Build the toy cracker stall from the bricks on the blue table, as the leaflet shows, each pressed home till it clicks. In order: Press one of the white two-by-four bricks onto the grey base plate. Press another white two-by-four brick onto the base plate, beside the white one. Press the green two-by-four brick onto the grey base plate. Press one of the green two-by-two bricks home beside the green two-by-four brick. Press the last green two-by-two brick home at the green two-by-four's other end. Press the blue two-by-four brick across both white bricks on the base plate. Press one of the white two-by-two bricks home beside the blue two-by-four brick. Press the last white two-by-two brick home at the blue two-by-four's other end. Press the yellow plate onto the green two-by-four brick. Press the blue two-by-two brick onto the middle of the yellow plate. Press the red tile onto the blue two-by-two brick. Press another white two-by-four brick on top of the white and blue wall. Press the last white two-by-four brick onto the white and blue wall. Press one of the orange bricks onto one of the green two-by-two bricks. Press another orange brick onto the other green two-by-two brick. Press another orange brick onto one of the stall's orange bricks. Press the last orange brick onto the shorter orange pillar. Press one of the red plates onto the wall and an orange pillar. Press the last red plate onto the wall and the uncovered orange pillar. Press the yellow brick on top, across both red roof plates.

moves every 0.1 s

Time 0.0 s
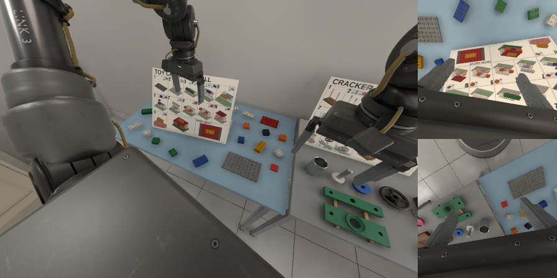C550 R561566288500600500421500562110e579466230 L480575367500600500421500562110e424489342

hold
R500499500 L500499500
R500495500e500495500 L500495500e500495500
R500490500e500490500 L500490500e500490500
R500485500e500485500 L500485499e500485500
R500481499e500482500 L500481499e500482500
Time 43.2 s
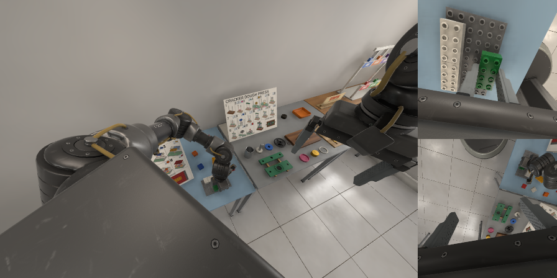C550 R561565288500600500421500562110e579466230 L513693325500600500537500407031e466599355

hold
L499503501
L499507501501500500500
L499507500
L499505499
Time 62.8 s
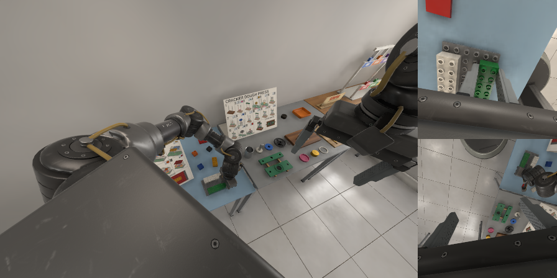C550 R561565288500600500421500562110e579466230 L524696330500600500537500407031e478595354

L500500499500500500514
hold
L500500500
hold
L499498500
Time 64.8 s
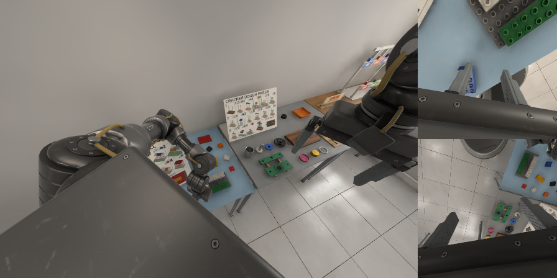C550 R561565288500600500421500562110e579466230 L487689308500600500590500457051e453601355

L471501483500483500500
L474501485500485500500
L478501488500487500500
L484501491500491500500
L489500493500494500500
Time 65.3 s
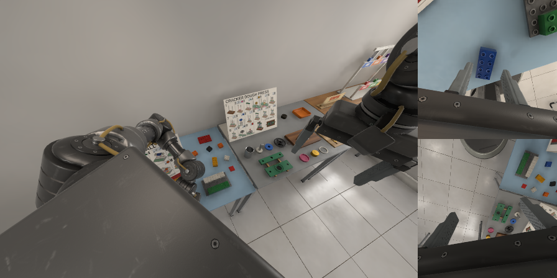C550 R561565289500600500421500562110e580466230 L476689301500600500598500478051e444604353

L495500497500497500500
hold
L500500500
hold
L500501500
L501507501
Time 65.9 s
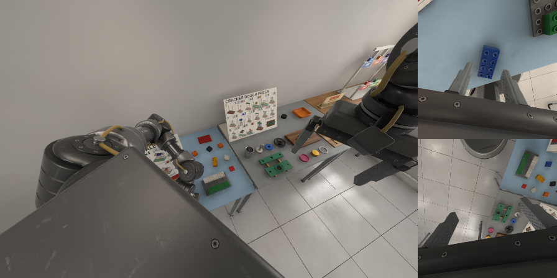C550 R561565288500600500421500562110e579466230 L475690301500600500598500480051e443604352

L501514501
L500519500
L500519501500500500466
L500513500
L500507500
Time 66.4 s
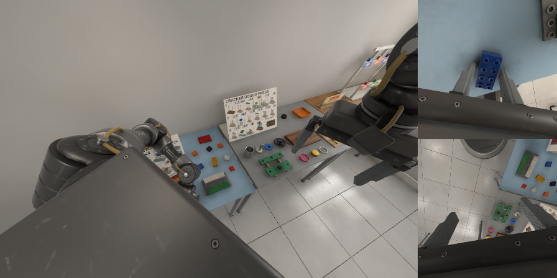C550 R561565288500600500421500562110e579466230 L475698301500600500598500480043e439607349

L501503500
hold
hold
L500501500
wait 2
L501494500
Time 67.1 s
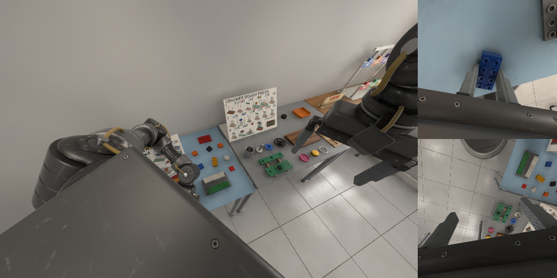C550 R561565288500600500421500562110e579466230 L475698301500600500598500480031e438608349

L502486502
L505480506500505500500
L509480511500510501500
L514484517500514501500
L518490521500517500500e513483512
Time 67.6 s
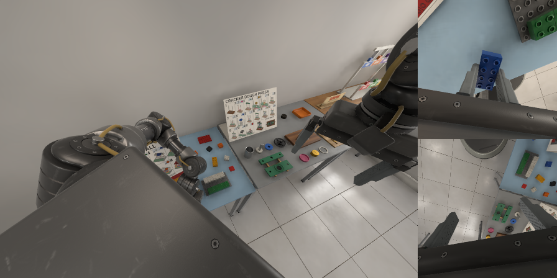C550 R561565289500600500421500562110e579466230 L479689305500600500595500468031e444602354

L520495523500518500500
L520496524500518500500
L520496525500518500500
L521496524500518500500
L521497523500518500500
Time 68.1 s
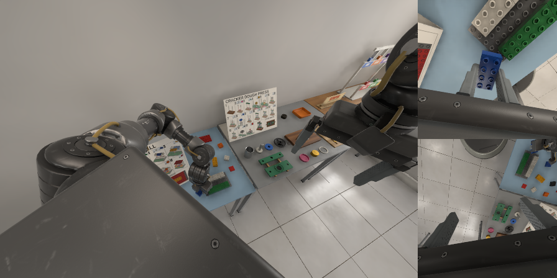C550 R561565288500600500421500562110e579466230 L489687318500600500579500439031e449595358

L520497524500518500500
L520496524500517500500
L520496525500518500500
L520497524500518499500
L519499523500517499500
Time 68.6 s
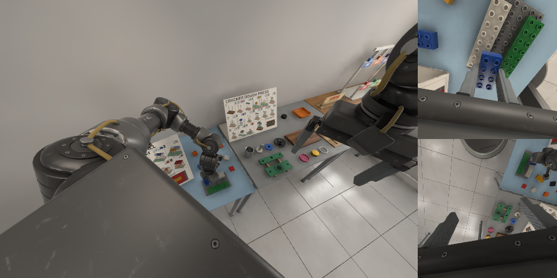C550 R561565288500600500421500562110e579466230 L501686332500600500552500415031e453590361

L518500521500516500500
L515502517500513500500
L511505513501508500500
L508507509501504500500
L504505505
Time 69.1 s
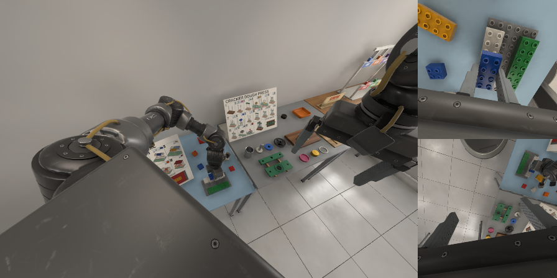C550 R561565288500600500421500562110e579466230 L507688340500600500537500407031e458589361

hold
hold
hold
L500503499
L500506499
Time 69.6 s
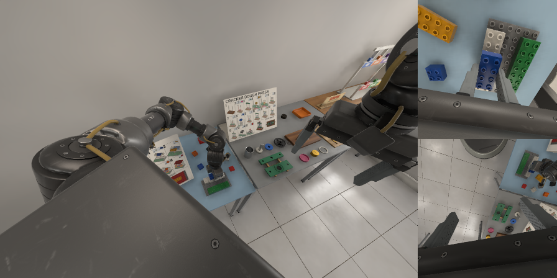C550 R561565288500600500421500562110e579466230 L507689340500600500537500407031e458589361

L500506499500500499500
L500505500
L499504500
L499504500
L500506500
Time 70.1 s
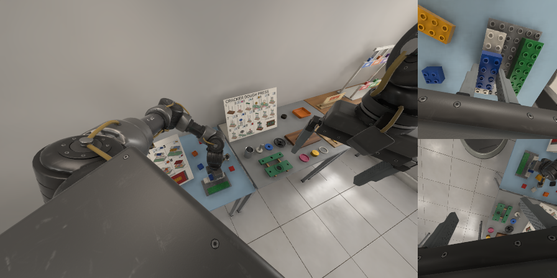C550 R561565289500600500421500562110e579466230 L507691340501600500537500407031e458591361

L500509500
L500511500e504503498
L500512500
L500505500
L500500500
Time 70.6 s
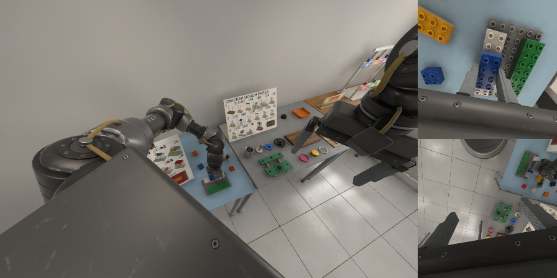C550 R561566289500600500421500562110e579466230 L507692340501600501537500407031e459591361

hold
L500499500
hold
hold
hold
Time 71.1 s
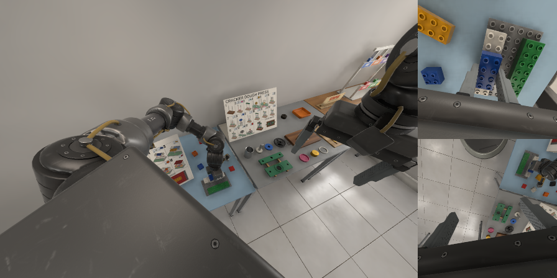C550 R561565289500600500421500562110e579466230 L507692340501600501537500407031e458590361

L500500500
L500500500500500500514
hold
hold
hold
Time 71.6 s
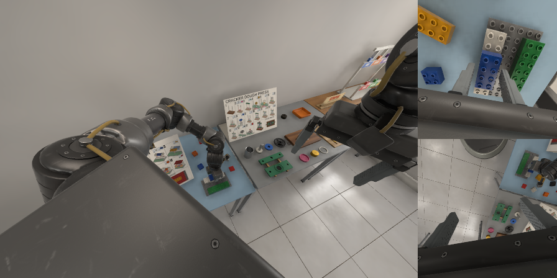C550 R561565288500600500421500562110e579466230 L507692340501600501537500407045e458590361

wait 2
L500496500
L501489501
L504483507500503500500
L509480515500507500500
L514484524500512501506
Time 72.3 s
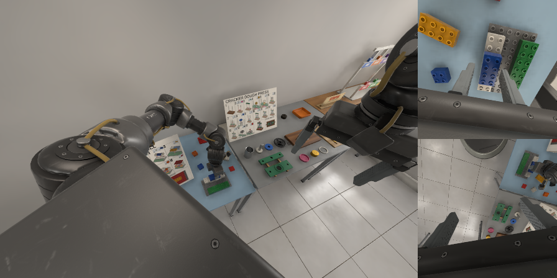C550 R561565289500600500421500562110e579466230 L509686343501600501533500406045e459586363

L518492531499515501500
L520501535499517500500
L521506536500518500500
L521508536501517500500
L520508535501517500500
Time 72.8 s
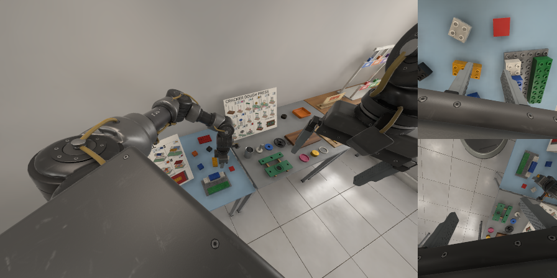C550 R561565288500600500421500562110e579466230 L518685359500600499506499400051e468582363

L519508533500516500500
L517507529500514500500
L513506523501511500500
L509504516501508500500
L505502509500505500500
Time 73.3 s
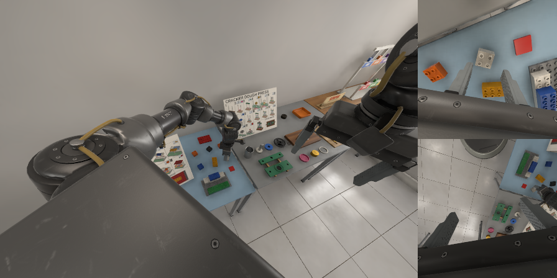C550 R561566288500600500421500562110e579466230 L526689374499600500480500402051e480583359

hold
hold
hold
hold
L501507500501500500500
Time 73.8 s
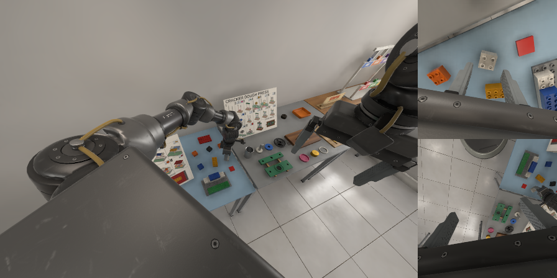C550 R561565288500600500421500562110e579466230 L527690375500600500478500402051e482583359

L502514500
L502518499
L501518500500500499466
L500514500
L500508500
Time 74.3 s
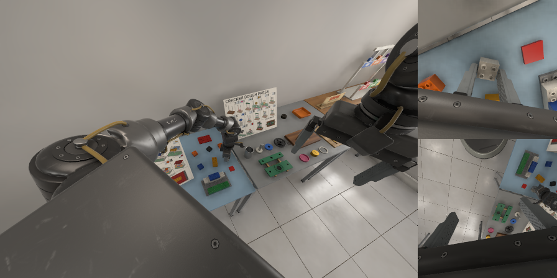C550 R561565288500600500421500562110e579466230 L528698375500600500478500402031e485588355

hold
hold
hold
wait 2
L499494499
L498485497500499500500
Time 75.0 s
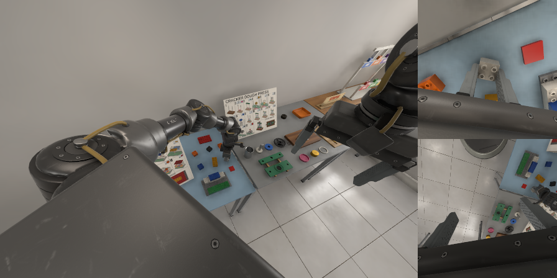C550 R561566288500600500421500562110e579466230 L528697375500600500478500402031e485588356

L493472492500495500500
L486465483500490500500
L476470472500485500500
L469479463499483500500
L465489457499482501500
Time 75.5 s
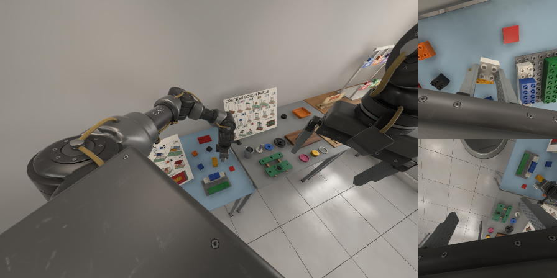C550 R561565289500600500421500562110e579466230 L521684366501600501494501400031e467580364

L464494456499482501500e466502504
L464497455499482500500e469503502
L464498457499482500500e472506499
L467500460499484500500
L472503466500486500500
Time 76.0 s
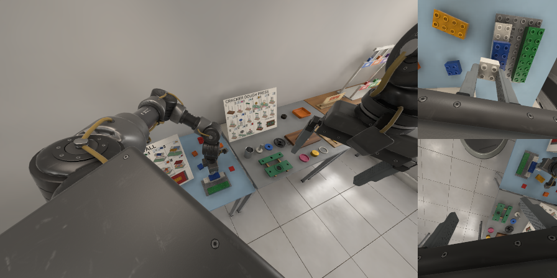C550 R561566289500600500421500562110e579466230 L501681342501600500529500404031e451583364

L481507476500491501500
L488509486499496501500
L496506494
L499502498500500500500
hold
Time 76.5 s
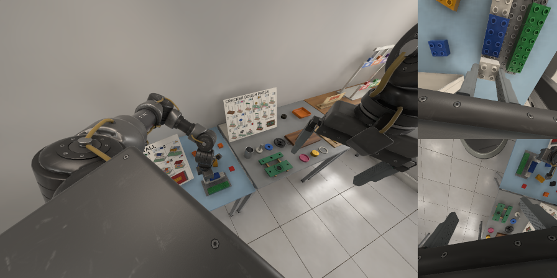C550 R561566288500600500421500562110e579466230 L495684335500600500537500407031e448586363

hold
L500505500
L500509500500499500500
L500511500
L501510500
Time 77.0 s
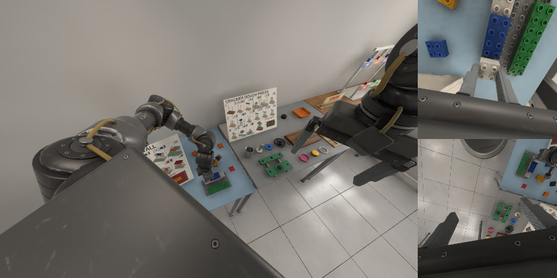C550 R561566288500600500421500562110e579466230 L495687335500600500538500407031e448588362

L501509500
L500507500
L500505500
L500504500
L500505500
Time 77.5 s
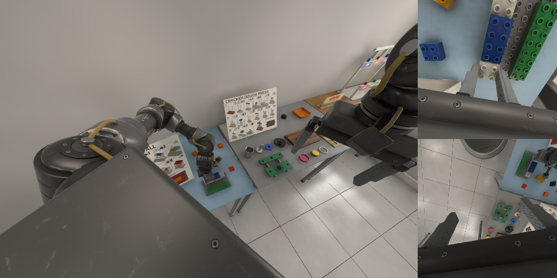C550 R561566288500600500421500562110e579466230 L495691335500600500538500407031e448590361

L500507500
L500508500
L500507500
L500503500
L500500500
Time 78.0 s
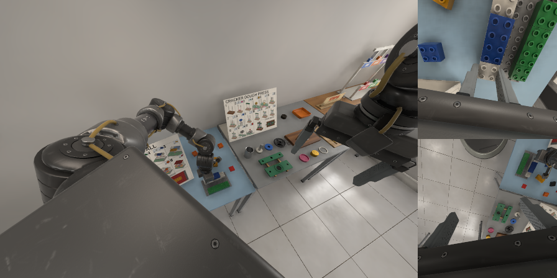C550 R561566289500600500421500562110e579466230 L495691335500600500538500407031e449591361

hold
hold
hold
L499500500500500500514
hold
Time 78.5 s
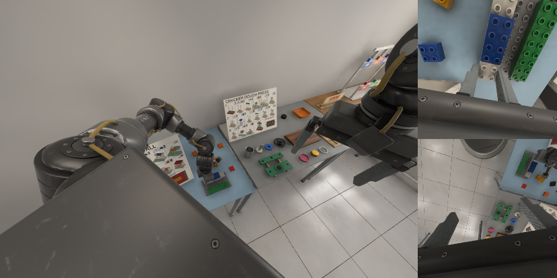C550 R561566289500600500421500562110e579466230 L495691335500600500538500407031e448591361

L500499500
hold
L500499499
L497493497
L491487495
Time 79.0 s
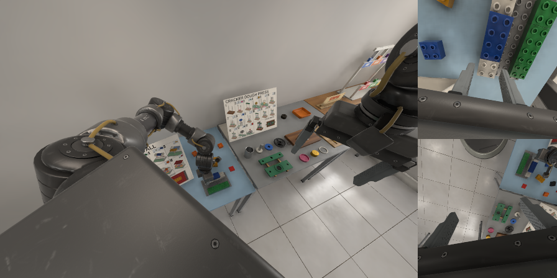C550 R561566288500600500421500562110e579466230 L494689334500600500538500407045e448590361

L480487488500496500500
L468490481500491500506
L458495476500487500500
L453499473500485500500e463502493
L452501471500484500500e462502491
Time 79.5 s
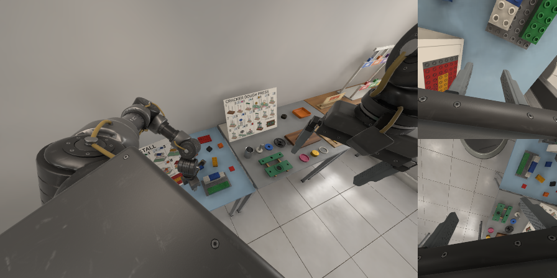C550 R561565288500600500421500562110e580466230 L475686323500600501556500417051e434589360

L454501471500484500500
L453502471499484500500
L453503472499484500500
L452503472500484500500
L453502471500484500500
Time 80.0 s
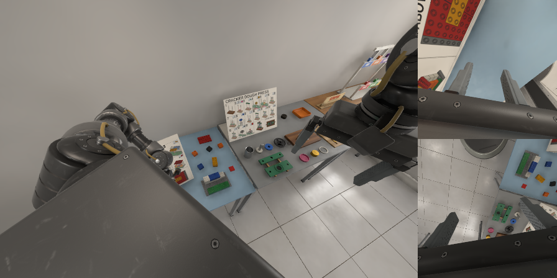C550 R561565288500600500421500562110e579466230 L450687307500600500578500437051e410589350

L453502471500484500500
L454501472500485499500
L453501472500485499500
L452502473500484499500e468487475
L453502473500484499500
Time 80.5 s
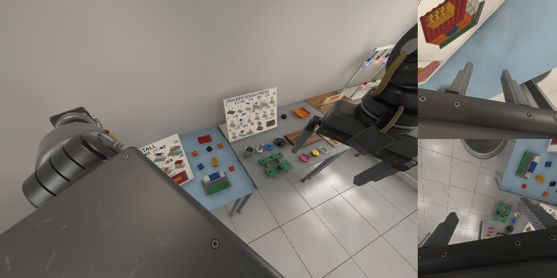C550 R561565289500600500421500562110e580466230 L425688292500600499592500462051e387582336

L453502473501484499500
L452502473501484500500
L454502473501485500500
L458502475500486500500
L465502479500488499500
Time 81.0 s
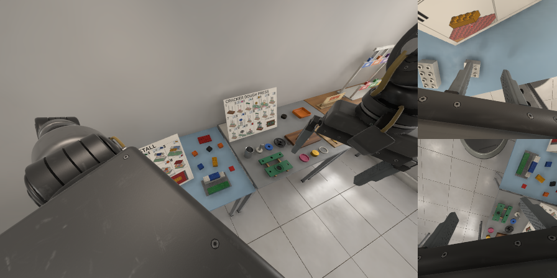C550 R561565289500600500421500562110e579466230 L403689279500600500599500486051e379582326

L475501484500491500500
L483501489500494500500
L491501495
L497500498
hold
hold
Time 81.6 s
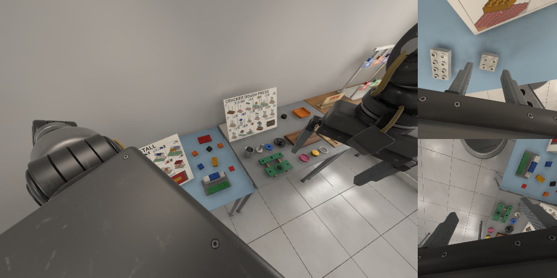C550 R561565288500600500421500562110e579466230 L395689274500600500600500496051e377583323

L501507502
L502514503
L502519503
L501519502501500501466
L501514500
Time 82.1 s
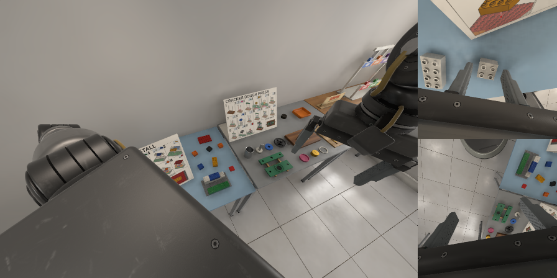C550 R561565288500600500421500562110e579466229 L395696275500600500600500496051e379587323

L500507499500501500500
hold
hold
hold
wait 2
L501493500e501497504
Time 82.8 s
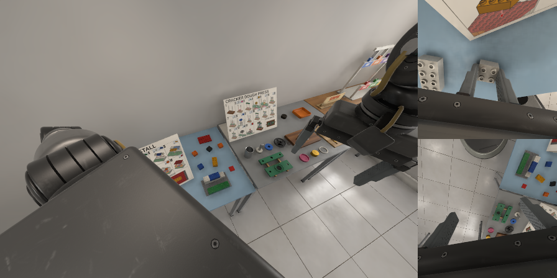C550 R561565288500600500421500562110e579466230 L395698275500600501600500495031e379588322

L503484501
L509474505500503500500
L517468509500507500500
L530472516500510500500
L541480522500512500500
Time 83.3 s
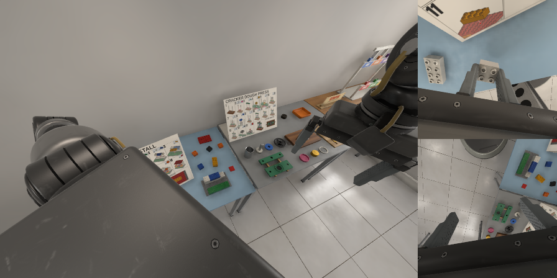C550 R561565288500600500421500562110e579466230 L401686278500600500599500488031e378580326

L546490525500512500500
L548496526500512500500
L548499526499512499500
L547499526499512499500
L546499525500512500500
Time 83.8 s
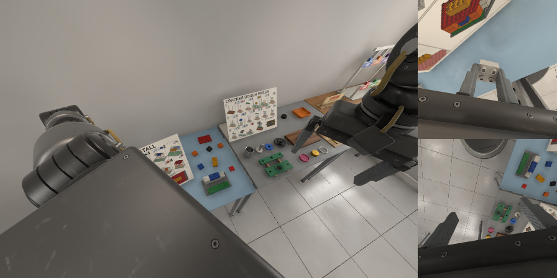C550 R561565288500600500421500562110e579466230 L428683293501600500593500465031e384579335

L546499524500512500500e540516531
L546499525500512501500e552520537
L545499527500512501500e562518537
L546499528500512501500e567514534
L547500527500512502500e566511531
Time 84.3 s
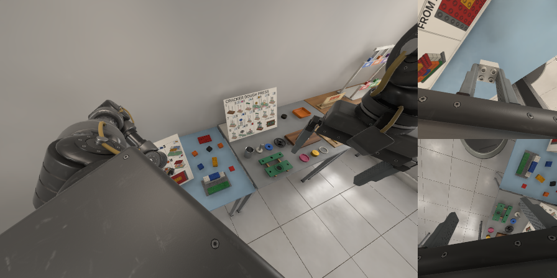C550 R561565288500600500421500562110e579466229 L452682307501600500583499444031e410587352

L546500526500512502500e561505524
L547500525500512501500
L547499525500512501500
L548499525500512500500
L548499526500512500500
